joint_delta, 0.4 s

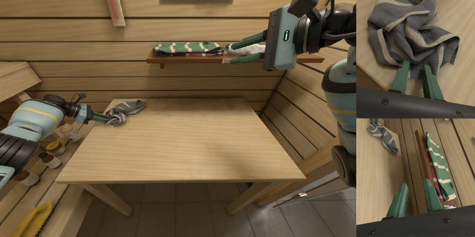R joints 98 35 -22 113 -110 83 -56, 574 -159 1177, 66 63 -40, 52 -1 85, 28. L joints 103 31 -44 14 98 -80 91, 708 408 818, 35 -63 -69, -87 -49 0, 24. Torso joints 354. Base. Head 0 42. Camera 216 0 1261, 74 0 -67, 0 -100 0

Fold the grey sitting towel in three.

R500499499499499500500500 L498496502490500502492500 B500500500 E499500
